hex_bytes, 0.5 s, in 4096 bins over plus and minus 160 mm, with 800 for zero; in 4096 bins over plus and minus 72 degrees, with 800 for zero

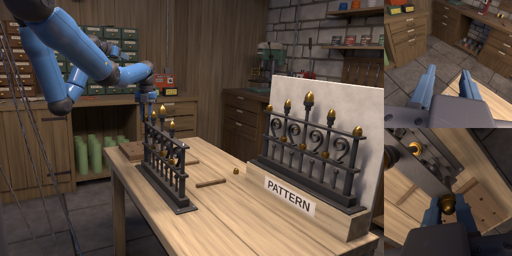R -206 312 1367, 0 100 0, -100 0 9, 25. L -357 48 1592, 45 29 85, 88 0 -47, 40. Base. Camera 573, 1 25 97, 100 -3 0

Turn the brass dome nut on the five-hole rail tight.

8008008008057FD7EE90A800800800800800800929800800800
